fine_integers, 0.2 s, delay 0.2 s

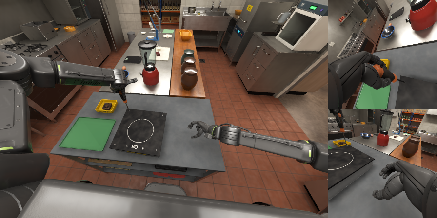R 417 -118 173, -10 51 -85, 98 21 1, 44, tips 13 11 105, 20 68 105, 6 68 105, -8 34 55, -18 33 50. L 583 305 253, -2 0 -100, -72 -69 1, 25, tips 13 -19 104, 20 -57 105, 5 -58 105, -9 -36 47, -18 -35 43. Base. Head 6 52. Camera 128 7 723, 62 6 -78, 10 -99 0
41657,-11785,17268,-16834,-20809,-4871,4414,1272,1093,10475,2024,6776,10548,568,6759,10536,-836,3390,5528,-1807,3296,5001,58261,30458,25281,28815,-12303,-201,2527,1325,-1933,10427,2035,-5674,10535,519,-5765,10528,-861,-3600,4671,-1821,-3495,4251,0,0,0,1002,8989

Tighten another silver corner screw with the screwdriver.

41700,-11726,17253,-16835,-20802,-4867,4412,1290,1101,10477,2021,6782,10546,572,6759,10537,-846,3392,5448,-1787,3296,5014,58244,30710,25211,20857,-23453,-171,1024,1458,-3914,9840,1934,-4784,10313,497,-4776,10194,-871,-3613,4646,-1787,-3495,4253,1,23,1,1000,8989
